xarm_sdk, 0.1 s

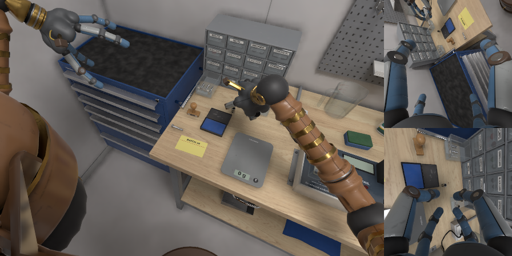R 729 103 1058, 55 28 -79, 63 -75 17, 53, tips 0 -41 179, 31 0 179, 0 32 179, -31 0 179. L 538 561 1256, 50 -46 -73, -87 -30 -40, 195, tips 0 110 179, 110 0 179, 0 -110 179, -110 0 179. Camera 103 36 1667, 54 26 -80, 43 -90 0
right.set_servo_cartesian([728.8, 103.1, 1057.6, 167.6, -36.5, 47.6])
right.set_gripper_position(230)
right.move_thumb(0.0, -40.9, 178.7)
right.move_index(31.0, 0.0, 179.0)
right.move_middle(0.0, 31.5, 179.0)
right.move_ring(-31.0, 0.0, 179.0)
left.set_servo_cartesian([537.5, 560.7, 1256.2, -151.4, -33.2, -87.6])
left.set_gripper_position(850)
left.move_thumb(0.0, 109.8, 178.8)
left.move_index(109.9, 0.0, 178.8)
left.move_middle(0.0, -109.9, 178.8)
left.move_ring(-109.9, 0.0, 178.8)

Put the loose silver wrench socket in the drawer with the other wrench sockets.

right.set_servo_cartesian([732.6, 123.9, 1035.5, 167.8, -35.9, 44.9])
right.set_gripper_position(171)
right.move_thumb(0.0, -28.9, 178.7)
right.move_index(27.0, 0.0, 179.0)
right.move_middle(0.0, 27.5, 179.0)
right.move_ring(-27.0, 0.0, 179.0)
left.set_servo_cartesian([537.4, 560.6, 1256.3, -151.3, -33.2, -87.7])
